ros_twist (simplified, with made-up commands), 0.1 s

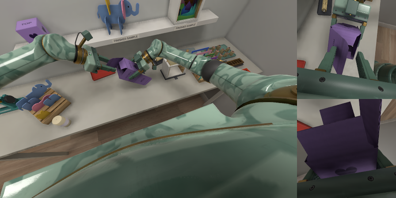R 521 -58 175, 2 85 -52, -100 2 -1, 84. L 505 20 264, 9 -71 -70, -100 -5 -8, 45. Camera 92 -22 628, 42 -16 -89, -35 -94 0

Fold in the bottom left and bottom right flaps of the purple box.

right_twist: {linear: {x: 0.000, y: 0.000, z: 0.000}, angular: {x: 0.00, y: 0.00, z: 0.00}}
right_gripper: {position: 0.080}
left_twist: {linear: {x: -0.076, y: -0.082, z: -0.072}, angular: {x: -0.05, y: 0.18, z: -0.12}}
left_gripper: {position: 0.045}
